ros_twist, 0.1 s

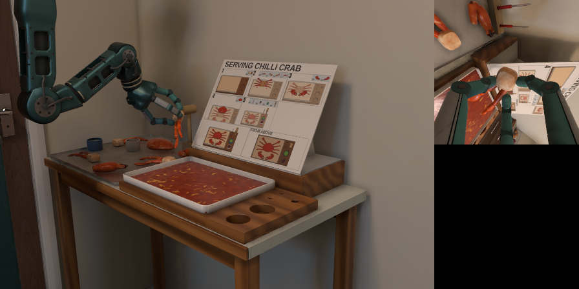R 431 25 182, 81 -16 -56, 45 -46 77, 36, tips 0 -30 153, 24 14 152, -19 11 151. Base. Camera -135 -1235 434, 47 85 -25, 87 -49 -2

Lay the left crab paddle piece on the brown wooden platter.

twist: {linear: {x: 0.003, y: -0.072, z: -0.012}, angular: {x: 0.59, y: 0.05, z: -0.87}}
gripper: {position: 0.022}
thumb: {thumb_x: 0.000, thumb_y: 0.000, thumb_z: 0.000}
index: {index_x: 0.000, index_y: 0.000, index_z: 0.000}
middle: {middle_x: 0.000, middle_y: 0.000, middle_z: 0.000}
cmd_vel: {linear: {x: 0.000, y: 0.000}, angular: {z: 0.00}}
